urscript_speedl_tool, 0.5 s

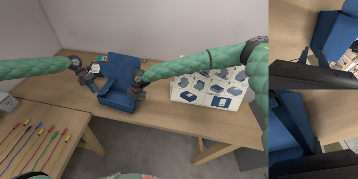R 3 632 411, -13 92 -36, 94 0 -34, 9. L -251 575 497, 45 85 -29, 82 -52 -23, 32. Base. Head 2 48. Camera 657, 0 75 66, 100 0 0

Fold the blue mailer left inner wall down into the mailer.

speedl(in_tool([0.000, -0.001, 0.000, 0.00, 0.00, 0.00]), a=5) # right
rq_move(255) # right
speedl(in_tool([-0.004, 0.058, 0.032, 0.16, -0.21, -0.12]), a=5) # left
rq_move(181) # left
set_base([0.000, 0.000, 0.000])
set_head([0.00, 0.00])
